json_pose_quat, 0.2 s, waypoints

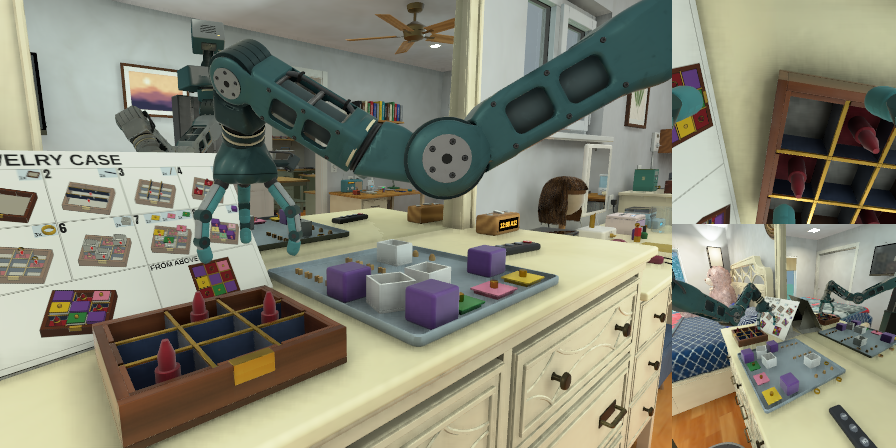R 518 357 121, 1 -1 -100, -94 34 -1, 122, tips 0 -69 153, 60 34 153, -60 35 153. Base. Camera -12 586 238, 79 -59 -15, -60 -80 -2
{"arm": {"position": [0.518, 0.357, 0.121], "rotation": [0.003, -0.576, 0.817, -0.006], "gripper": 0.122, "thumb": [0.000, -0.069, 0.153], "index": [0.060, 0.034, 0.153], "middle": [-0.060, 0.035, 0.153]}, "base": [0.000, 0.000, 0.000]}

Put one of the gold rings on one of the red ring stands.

{"arm": {"position": [0.538, 0.305, 0.127], "rotation": [0.002, -0.550, 0.835, -0.015], "gripper": 0.105, "thumb": [0.000, -0.065, 0.153], "index": [0.050, 0.028, 0.153], "middle": [-0.050, 0.029, 0.153]}}
